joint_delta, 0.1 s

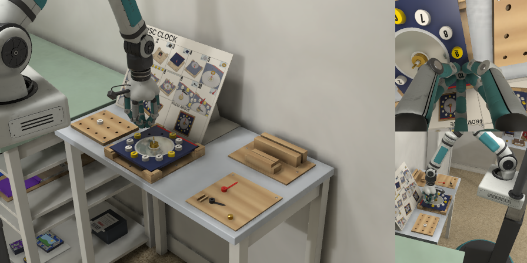R joints -20 46 112 1 22 -14, 500 161 76, -1 0 -100, 84 55 0, 15, tips 0 -16 146, 15 -4 146, 9 12 146, -9 13 146, -15 -5 146. Torso joints 787. Base. Camera -260 -1207 923, 50 71 -49, 81 -58 -1

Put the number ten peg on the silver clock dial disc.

R513531476489491497485t500510495i483505490m491487491r509488492l516505490 B500500500
